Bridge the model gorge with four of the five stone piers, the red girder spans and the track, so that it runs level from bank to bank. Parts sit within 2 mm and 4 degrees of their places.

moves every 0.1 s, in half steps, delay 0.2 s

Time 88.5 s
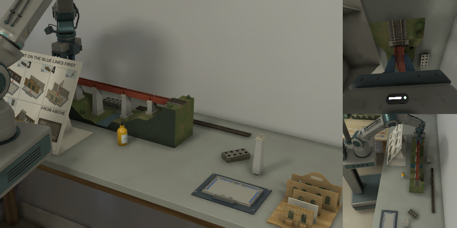C524 R411662706501600500549499587023e424556632

R500510500e510510502
R500510500e503506503
R500508500
hold
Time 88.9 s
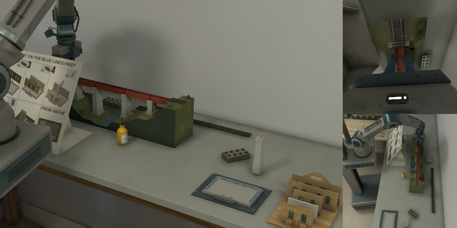C524 R411665706501600501549499587023e425558633

hold
R500502500
hold
hold
R499502498500500500517
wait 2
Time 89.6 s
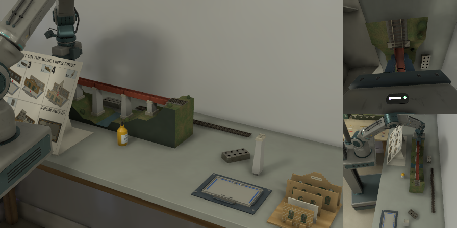C524 R411665706501600500549499587023e425559633

hold
R501490502
R501472502
R503446501
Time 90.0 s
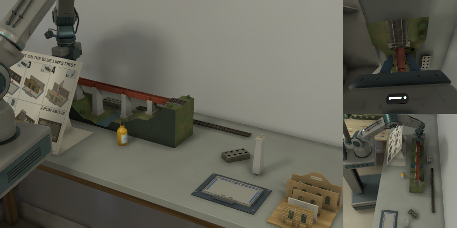C524 R411666706501600500549499587040e425559633

R505416498
R524416496
R550442490497500499500
R582478487497500497503
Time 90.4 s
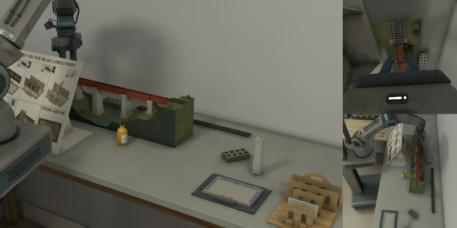C524 R411654706501600501549499587040e424554629

R604510483
R618528479498500496505
R622534478e551528488
R622534478498498496500e554534489
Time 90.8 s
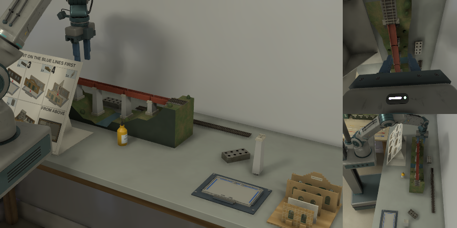C524 R427648703503600499549499587043e428552624

R622534478498500495500e549536491
R622532478498500495505
R620532479498500495500
R622532478
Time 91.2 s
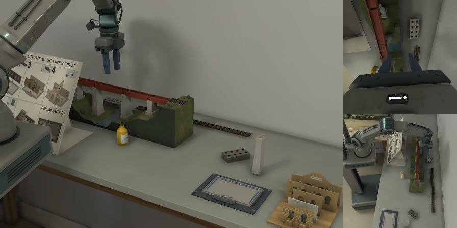C524 R455655698505600498549500587046e439559621

R622532479498500496500
R622532479496498495504
R620532479
R620534479498500496500
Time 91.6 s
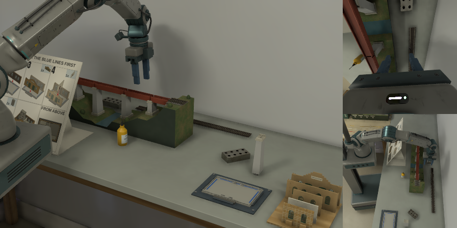C524 R481662694508600496548500588051e449569620

R622534478499500494500
R610546481
R590564485498500496500
R559574491
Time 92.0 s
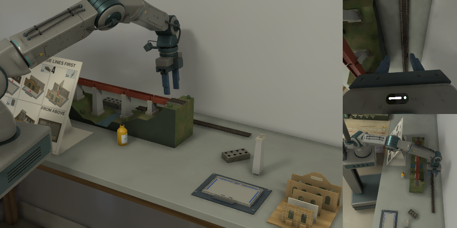C524 R508669690510599494548500588055e457585622

R527568497
R507548501
R499526503
R499512503
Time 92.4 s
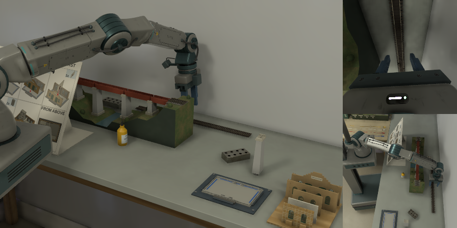C524 R522684687511599493548500588055e461603626

R498504501
hold
hold
R500500500
